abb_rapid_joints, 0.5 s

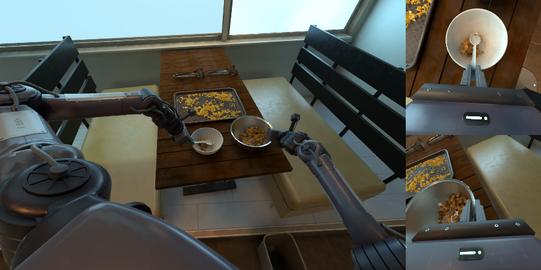R joints 56 -1 -60 42 -20 -20 -120, 740 113 984, 66 47 -58, 49 -86 -14, 9. L joints 62 87 -82 109 -44 -5 -106, 474 381 982, 40 -19 -90, -53 -85 -6, 9. Torso joints 845. Camera 119 50 1555, 54 40 -74, 60 -80 0
T_ROB_R: MoveAbsJ [55.9,-1.3,-60.0,42.4,-20.0,-20.4,-120.3], vmax, fine, tool0;
T_ROB_R: g_MoveTo 9.0;
T_ROB_L: MoveAbsJ [62.0,87.1,-82.4,108.6,-44.4,-4.7,-105.7], vmax, fine, tool0;
T_ROB_L: g_MoveTo 9.3;
Set_torso [845.4];

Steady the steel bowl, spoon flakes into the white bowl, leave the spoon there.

T_ROB_R: MoveAbsJ [55.8,-1.3,-60.4,42.5,-19.6,-20.6,-120.5], vmax, fine, tool0;
T_ROB_R: g_MoveTo 36.9;
T_ROB_L: MoveAbsJ [62.0,87.2,-82.4,108.7,-44.4,-4.7,-105.6], vmax, fine, tool0;
T_ROB_L: g_MoveTo 26.2;
